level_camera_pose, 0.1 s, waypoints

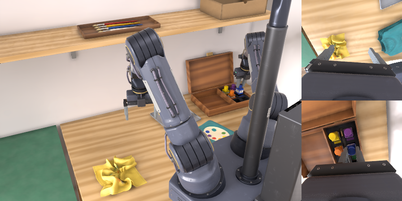R 509 871 1615, -6 97 24, 97 0 25, 23. L -55 730 1097, -1 100 7, 99 0 12, 110. Base. Camera 962, -1 51 86, 100 2 0
R627718654494597524597500525023 L486683524499600507599500512110 B500500500

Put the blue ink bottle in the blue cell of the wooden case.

R627721654494597524597500525019 B501500500
